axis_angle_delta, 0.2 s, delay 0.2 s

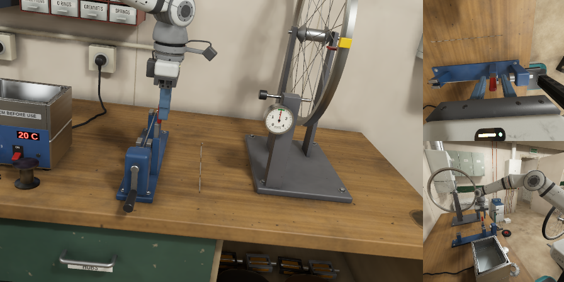R 533 -500 1077, 0 1 -100, -100 0 0, 34. Camera -303 -563 1380, 92 -6 -40, -1 -99 13

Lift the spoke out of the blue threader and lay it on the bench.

position: 0.1 3.3 2.9; rotation: 0.01 0.04 1.00 1.3
